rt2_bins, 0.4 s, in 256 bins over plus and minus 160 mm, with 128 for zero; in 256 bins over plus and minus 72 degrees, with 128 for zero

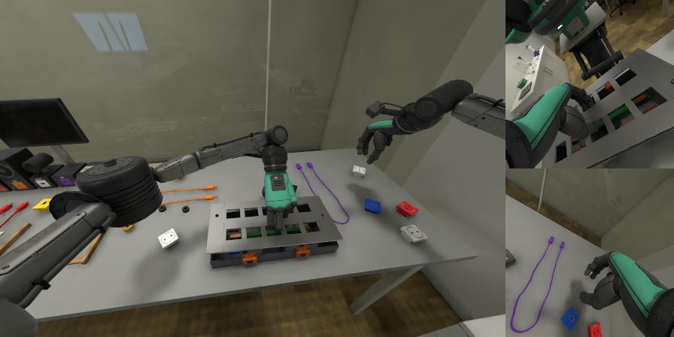R 629 -297 989, 1 1 -100, 100 0 1, 33, tips 15 23 125, 24 71 125, 7 71 125, -10 40 66, -21 39 60. L 447 -9 884, -2 0 -100, 98 19 -3, 27, tips 16 -27 124, 23 -69 125, 6 -69 125, -10 -43 56, -22 -42 51. Base. Head 5 29. Camera 160 9 1280, 79 8 -61, 9 -100 -1

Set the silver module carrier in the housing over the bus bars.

0 128 128 128 128 128 128 167 128 128 128 128 128 128 128 128 128 128 128 128 128 128 128 129 128 122 125 127 129 223 128 128 128 128 128 128 128 128 128 128 128 128 128 128 128 128 128 128 128 128
